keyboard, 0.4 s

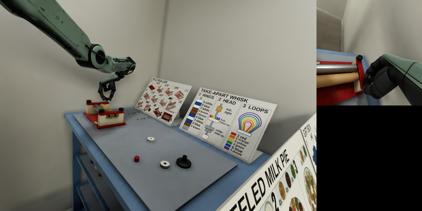R -308 246 1004, 0 100 -1, -100 0 0, 17, tips 19 35 149, 32 71 150, 8 71 150, -13 52 68. Base. Camera 370, 3 25 97, 99 -13 0

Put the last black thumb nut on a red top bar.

> f7 x15
